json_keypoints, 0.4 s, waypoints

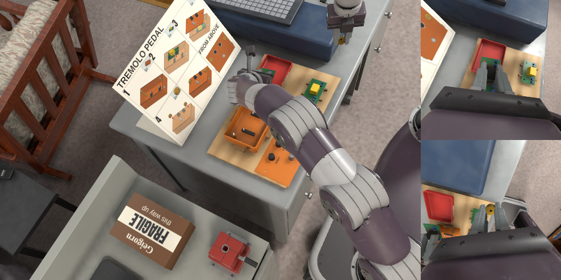R 370 -394 904, 1 0 -100, -90 -44 0, 20. L 536 -215 871, 9 -71 -70, -99 -12 -1, 21. Base. Camera 186 362 1827, 37 -29 -88, -86 -48 -19
{"right": {"points": [369.2, -393.6, 1024.1, 387.5, -385.0, 904.2, 352.1, -402.5, 904.0]}, "left": {"points": [525.8, -130.5, 955.1, 516.1, -217.7, 870.7, 556.7, -212.8, 870.9]}, "base": [0.0, 0.0, 0.000]}

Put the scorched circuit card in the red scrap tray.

{"right": {"points": [369.0, -393.6, 1024.2, 378.7, -389.2, 904.3, 360.8, -398.1, 904.2]}, "left": {"points": [525.8, -197.9, 933.5, 534.1, -284.6, 850.4, 553.7, -280.6, 850.5]}, "base": [0.2, 0.2, 0.000]}
